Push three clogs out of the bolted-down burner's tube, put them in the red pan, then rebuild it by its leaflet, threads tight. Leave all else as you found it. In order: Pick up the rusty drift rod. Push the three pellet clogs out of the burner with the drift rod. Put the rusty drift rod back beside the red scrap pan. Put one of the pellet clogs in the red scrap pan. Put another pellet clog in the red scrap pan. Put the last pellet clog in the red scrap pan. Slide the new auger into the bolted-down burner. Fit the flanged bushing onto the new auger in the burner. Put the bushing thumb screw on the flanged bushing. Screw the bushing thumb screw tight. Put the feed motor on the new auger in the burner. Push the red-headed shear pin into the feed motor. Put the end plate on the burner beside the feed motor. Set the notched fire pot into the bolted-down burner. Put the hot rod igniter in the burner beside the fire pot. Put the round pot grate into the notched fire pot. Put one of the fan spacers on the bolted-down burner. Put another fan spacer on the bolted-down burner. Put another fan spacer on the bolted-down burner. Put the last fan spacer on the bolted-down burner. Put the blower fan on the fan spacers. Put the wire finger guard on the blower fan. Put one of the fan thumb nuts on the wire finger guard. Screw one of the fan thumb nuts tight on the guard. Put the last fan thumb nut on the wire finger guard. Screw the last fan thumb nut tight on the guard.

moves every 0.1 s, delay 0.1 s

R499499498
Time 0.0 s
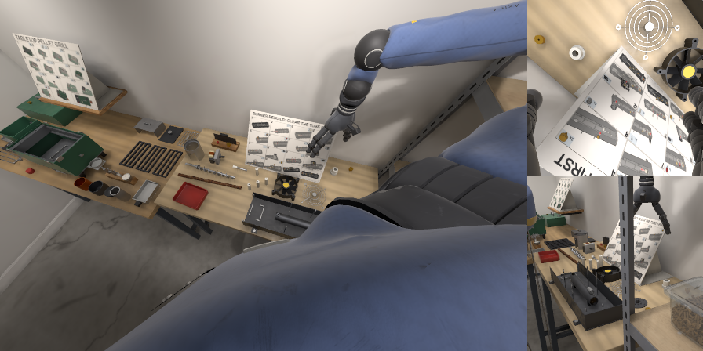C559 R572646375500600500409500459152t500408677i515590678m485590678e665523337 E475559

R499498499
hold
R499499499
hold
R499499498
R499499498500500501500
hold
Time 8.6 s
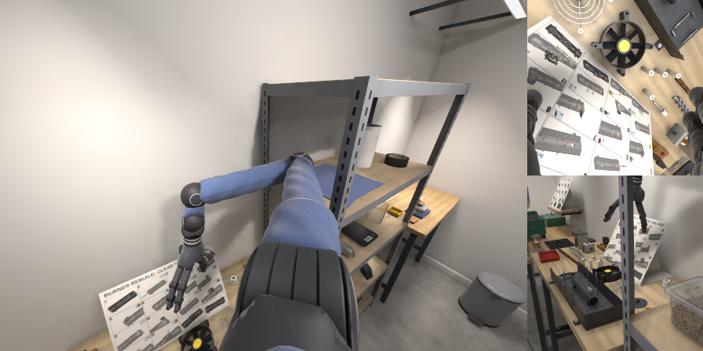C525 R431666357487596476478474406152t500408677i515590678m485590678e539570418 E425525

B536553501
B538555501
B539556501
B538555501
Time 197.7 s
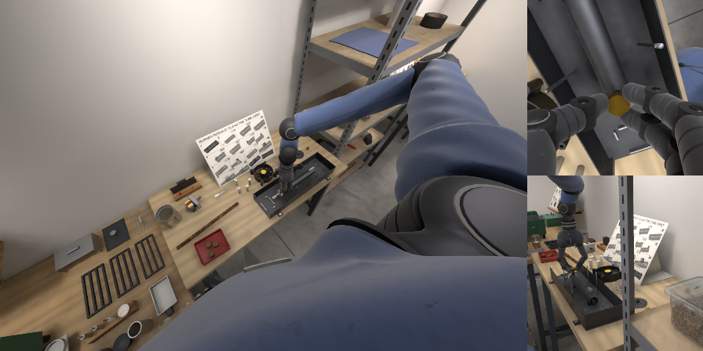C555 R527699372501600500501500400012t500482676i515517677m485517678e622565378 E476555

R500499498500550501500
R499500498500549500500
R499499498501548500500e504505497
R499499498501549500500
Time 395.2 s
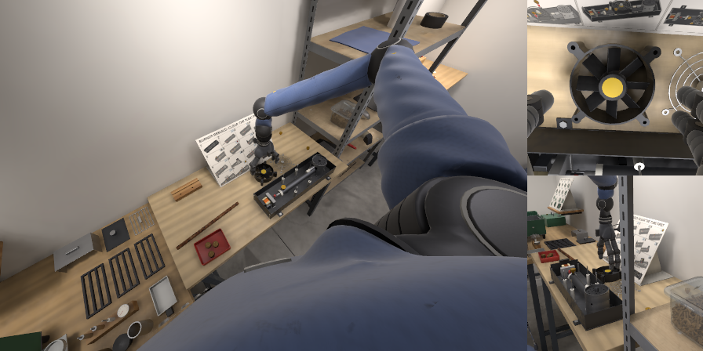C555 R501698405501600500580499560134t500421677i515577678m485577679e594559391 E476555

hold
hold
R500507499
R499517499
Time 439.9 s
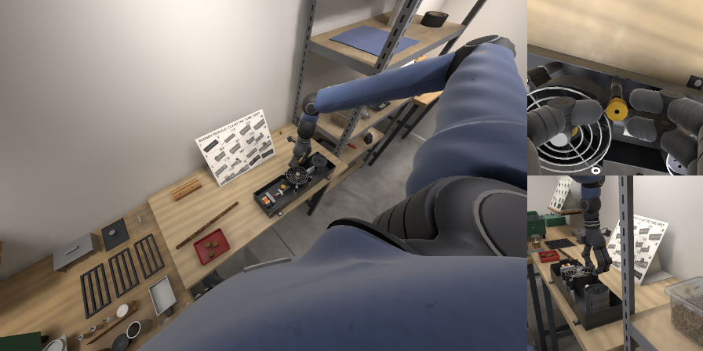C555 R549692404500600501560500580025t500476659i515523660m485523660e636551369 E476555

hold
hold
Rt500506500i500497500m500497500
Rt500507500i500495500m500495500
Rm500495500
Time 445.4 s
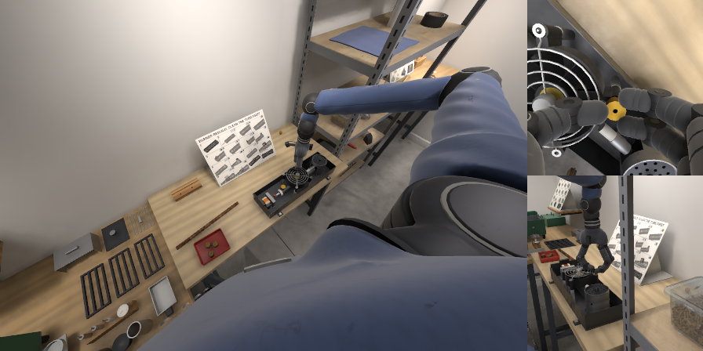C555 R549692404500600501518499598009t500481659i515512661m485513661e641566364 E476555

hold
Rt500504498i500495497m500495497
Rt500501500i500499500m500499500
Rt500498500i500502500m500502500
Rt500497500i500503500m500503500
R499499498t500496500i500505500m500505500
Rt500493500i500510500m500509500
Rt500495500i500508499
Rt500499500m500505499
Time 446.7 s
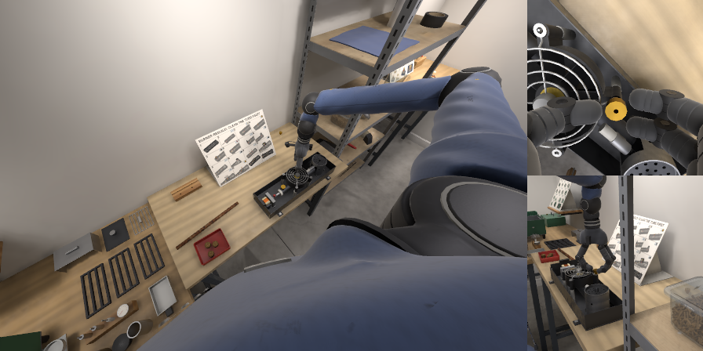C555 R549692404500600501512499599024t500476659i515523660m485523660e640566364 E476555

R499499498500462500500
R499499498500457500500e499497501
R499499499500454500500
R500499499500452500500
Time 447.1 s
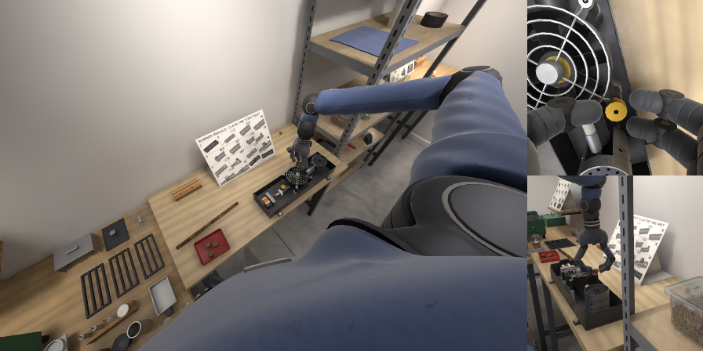C555 R549693404500600501452499588024t500476659i515523660m485523660e640566364 E476555

R500499498500452500500e499497501
R500498499500452500500
R499498499501451499500
R500498499501451499500e499497501
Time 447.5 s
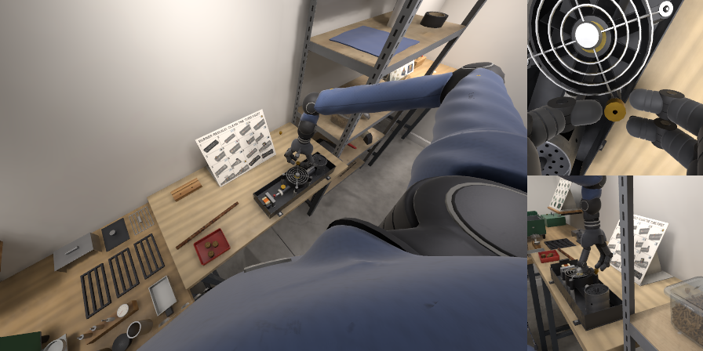C555 R549692404500600501410499543024t500476659i515523660m485523660e640564365 E476555

R499498499500452500500
R499498499500452500500
R500499499500451499500e498497502
R500498499500452499500
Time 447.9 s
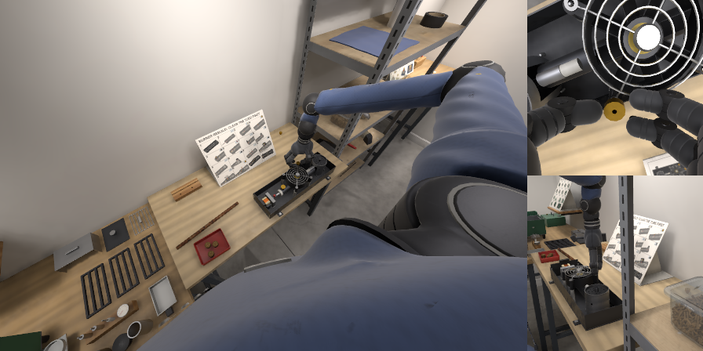C555 R549693404500600501407500463024t500476659i515523660m485523660e640563365 E476555

R499498499500452500500e498494502
R499499499500451500500
R499498499500451500500
R499498499500452499500
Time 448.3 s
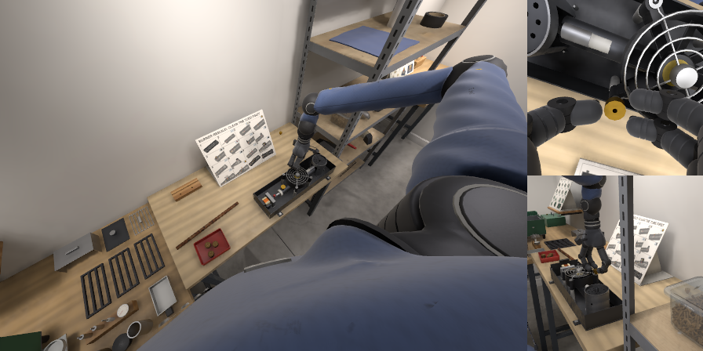C555 R549693404500600501455500411024t500476659i515523660m485523660e639561366 E476555

R499498499500452499500e499495502
R499499499500452500500
R499498498500452500500
R499498498500451500500e499496501
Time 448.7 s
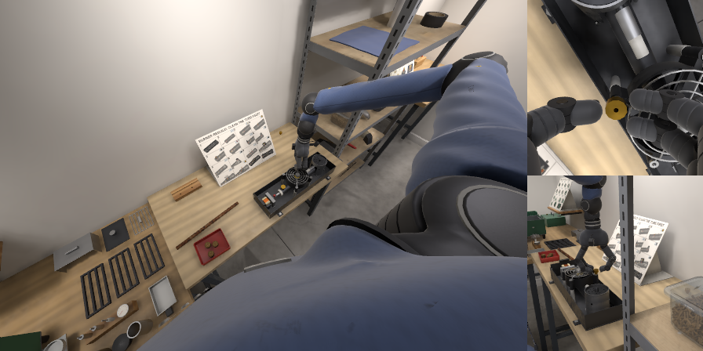C555 R549692404500600501525500403024t500476659i515523660m485523660e638559367 E476555

R499498498500451500500
R499499499500452500500
R500499498500452500500e499496501
R500498498501451500500
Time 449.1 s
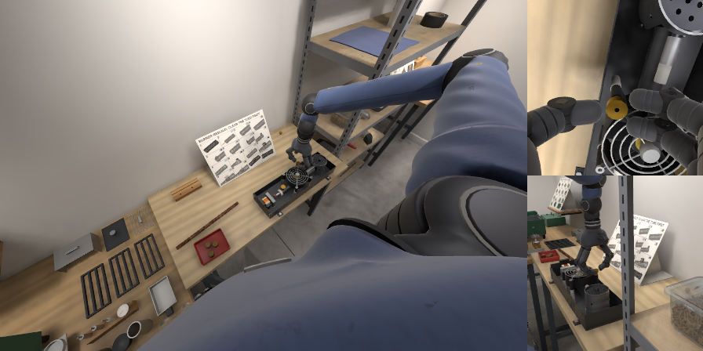C555 R549693404500600500583500444024t500476659i515523660m485523660e637557368 E476555

R499498498501452500500
R499499498500452499500e497495503
R499498498500452499500
R499498499500452500500
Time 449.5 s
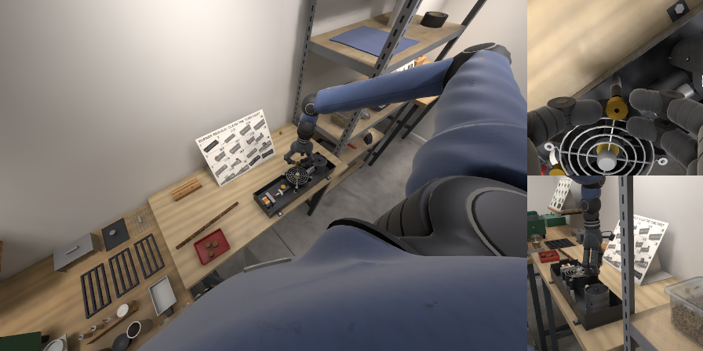C555 R548692404500600501599500513024t500476659i515523660m485523660e636554369 E476555

R500498498500451500500
R500498498500451500500e499494501
R500498498500454500500
R499498499500470500500
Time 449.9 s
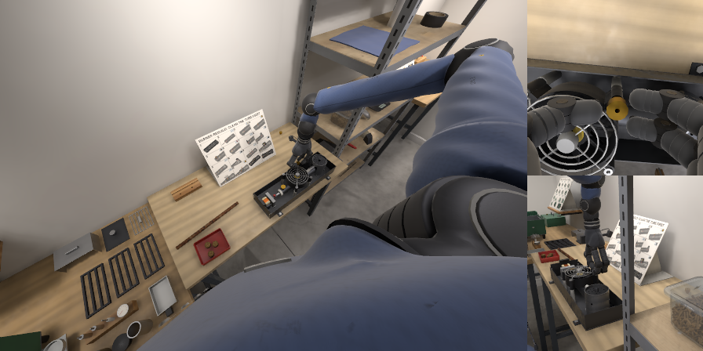C555 R548693404500600501572500570024t500476659i515523660m485523660e636553369 E476555

R500500498500489499500
hold
hold
Rt500505500i500497500m500497500
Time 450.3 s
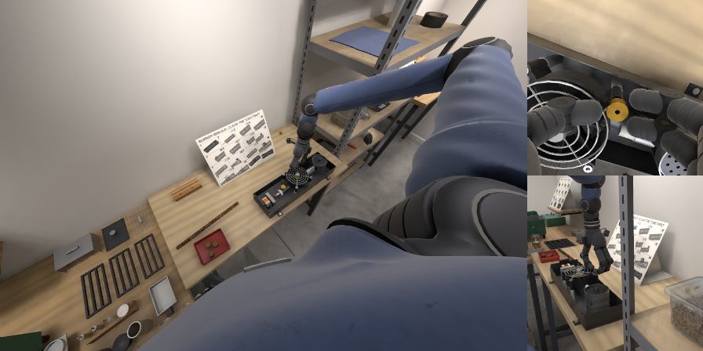C555 R549693404500600501558499581024t500476659i515523660m485523660e635552369 E476555

Rt500507500i500495500m500495500
hold
Rt500504500i500495500m500495500
Rt500498500i500495500m500495500
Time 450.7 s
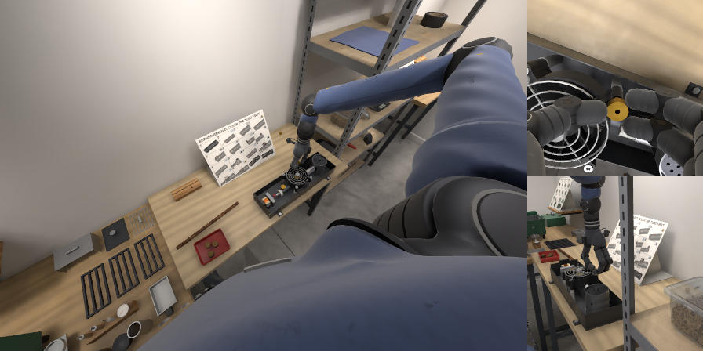C555 R549693404500600501558499581014t500481659i515518660m485518660e635552369 E476555

R500498499i500495500m500495500
Ri500499500m500500499
Rt500504498i500499499m500499499
Rt500507496i500497497m500496497
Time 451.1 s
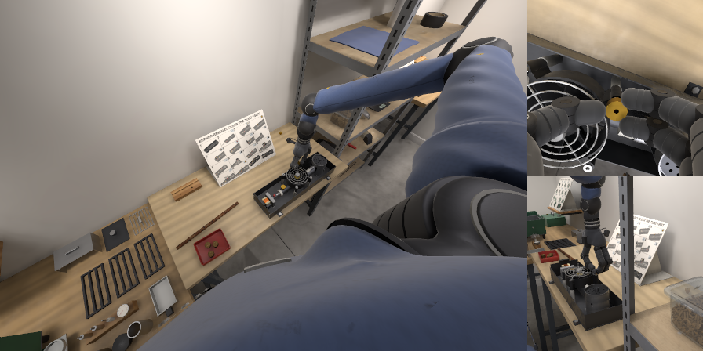C555 R549693404500600501558499581014t500480659i515515660m485516660e635552369 E476555

Rt500506497i500497498m500496498
R499498499500502500500t500503499m500497499
R499498499500518501500t500504499i500497499m500497499
R500498499500537501500t500505498i500496498m500496498
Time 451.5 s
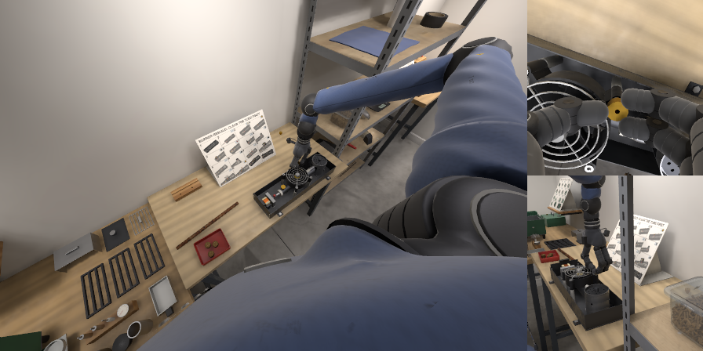C555 R549693404500600501567500575010t500482658i515515659m485515659e636553369 E476555

R500498499500546500500e503505498
R500498499500548500500t500506497i500496498m500495498
R499498499500549500500t500507496i500495497m500495497e503504498
R500498499500549500500
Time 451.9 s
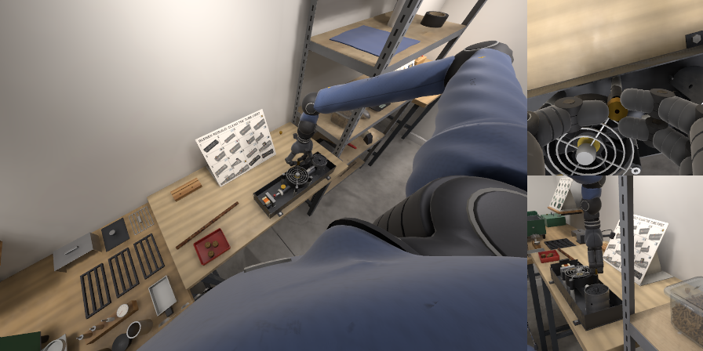C555 R549692404500600500599500514010t500482658i515514659m485514659e637555368 E476555

R500498499500549500500t500509496i500493497m500493497
R500498498500549500500e502506498
R500498498501548500500
R500498498501548500500
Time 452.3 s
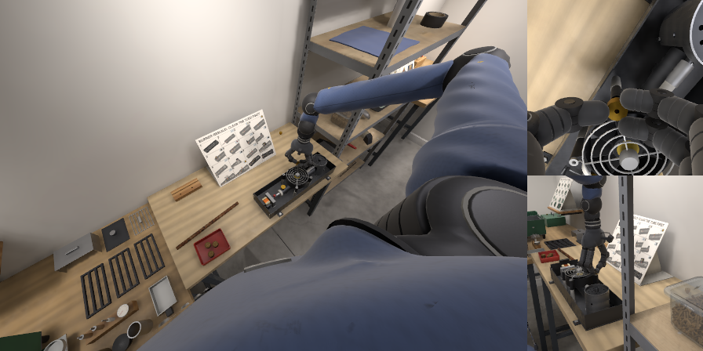C555 R549693404500600501583501445009t500483658i515514660m485514660e638557367 E476555

R500498498500549500500e501504499
R500499498500549500500
R500499498500548500500
R500499497500548500500e502505498
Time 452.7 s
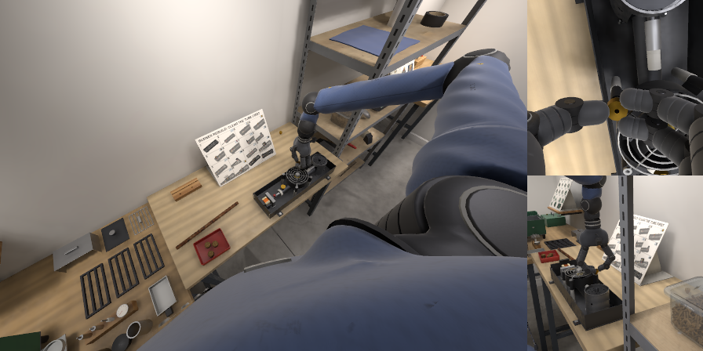C555 R549692405500600501525501403009t500483658i515514660m485514660e638558367 E476555

R500499497500548500500
R499499497500549500500
R499499497500549500500e502506498
R499499497500548500500
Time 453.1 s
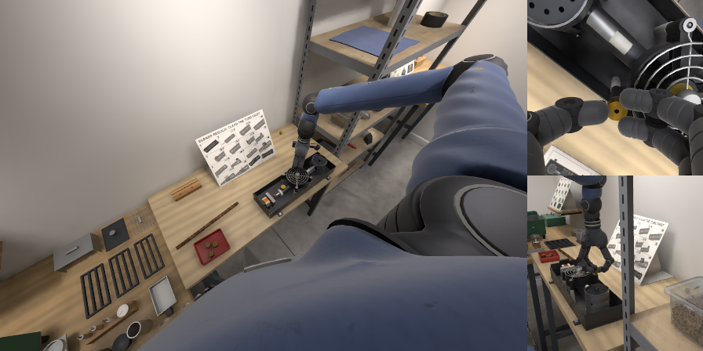C555 R549692404500600500455500411009t500483658i515513660m485514660e639561366 E476555

R499499497500548500500e501503499
R499499497500549500500
R498499498500549500500
R498499498500548500500
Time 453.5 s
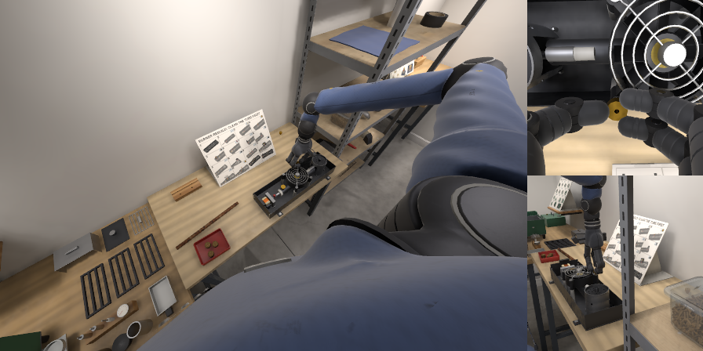C555 R549692404500600500407500464009t500483658i515513660m485514660e640562365 E476555

R498499498501548500500e501503499
R498499498501548500500
R498499498500549500500
R498499498500549501500
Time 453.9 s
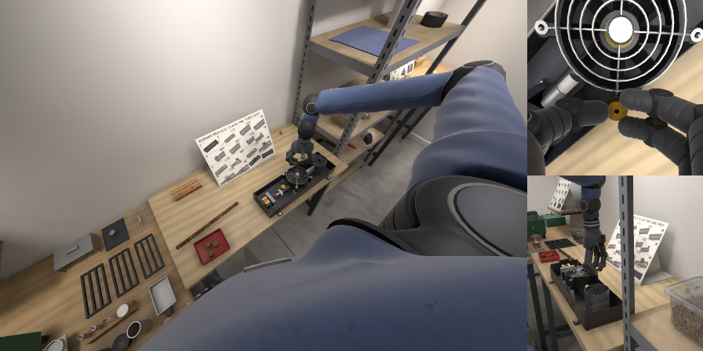C555 R549692404500600501406500534009t500483658i515513660m485514660e640564365 E476555

R498499498500548501500e500503499
R498499499500548500500
R498499499500549500500
R498499499500549500500
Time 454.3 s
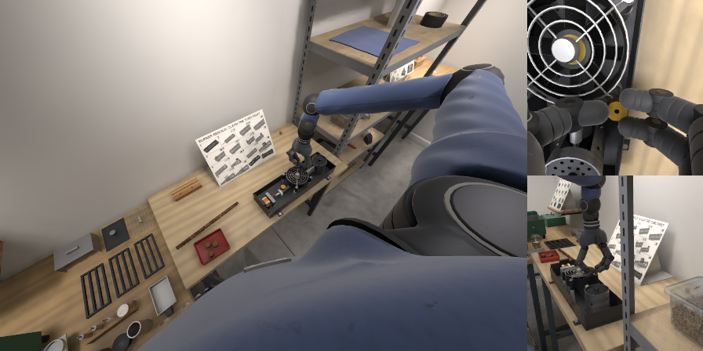C555 R549692404500600501452499588009t500483658i515513660m485514660e641566364 E476555

R498499499500548501500e502503498
R498499499500548501500
R499499499500534500500
R499499499500515500500t500508496i500494497m500492496
